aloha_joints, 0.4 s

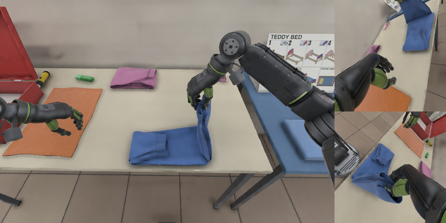R joints 72 32 -60 87 87 -91 -38, 497 -120 200, -1 -25 -97, 2 97 -25, 0, tips 19 41 124, 23 59 126, 4 53 125, -13 50 122, -27 52 109. L joints 53 84 -63 110 103 -44 -30, 432 330 149, 5 -6 -100, -69 72 -8, 22, tips 15 -28 124, 21 -65 126, 4 -66 125, -12 -66 122, -28 -68 109. Torso joints 424. Base. Head 0 48. Camera 102 2 611, 67 0 -74, 0 -100 0
[0.928, 1.461, -1.097, 1.915, 1.793, -0.773, -0.522, 0.23, 0.015, -0.028, 0.124, 0.021, -0.065, 0.126, 0.004, -0.066, 0.125, -0.012, -0.066, 0.122, -0.028, -0.068, 0.109, 1.258, 0.551, -1.043, 1.515, 1.525, -1.591, -0.666, 0.00, 0.019, 0.041, 0.124, 0.023, 0.059, 0.126, 0.004, 0.053, 0.125, -0.013, 0.050, 0.122, -0.027, 0.052, 0.109, 0.424, 0.000, 0.000, 0.000, 0.001, 0.837]

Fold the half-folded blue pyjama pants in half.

[0.928, 1.461, -1.097, 1.914, 1.795, -0.772, -0.525, 0.23, 0.015, -0.028, 0.124, 0.021, -0.065, 0.126, 0.004, -0.066, 0.125, -0.012, -0.066, 0.122, -0.028, -0.068, 0.109, 1.259, 0.537, -1.048, 1.514, 1.518, -1.589, -0.653, 0.00, 0.022, 0.081, 0.099, 0.019, 0.034, 0.115, 0.005, 0.042, 0.119, -0.013, 0.050, 0.122, -0.027, 0.052, 0.109, 0.424, 0.000, 0.000, 0.000, 0.002, 0.837]
